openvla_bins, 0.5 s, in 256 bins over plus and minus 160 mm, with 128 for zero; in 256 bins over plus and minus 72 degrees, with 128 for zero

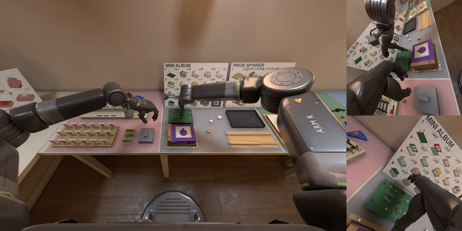R 49 -40 719, 0 67 75, 0 -75 67, 96, tips 15 -31 112, 21 124 112, 4 123 114, -12 123 111, -29 119 91. L -122 21 603, 0 67 75, -86 37 -34, 27, tips 15 -25 125, 24 -68 125, 6 -68 126, -10 -40 66, -21 -39 59. Base. Head 0 47. Camera 601, 0 -66 -75

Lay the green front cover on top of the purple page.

128 142 149 128 128 128 255 128 128 129 128 127 129 128 129 128 128 128 128 128 128 128 128 128 128 128 128 128 73 128 128 128 128 128 128 128 128 128 128 128 128 128 128 128 128 128 128 128 128
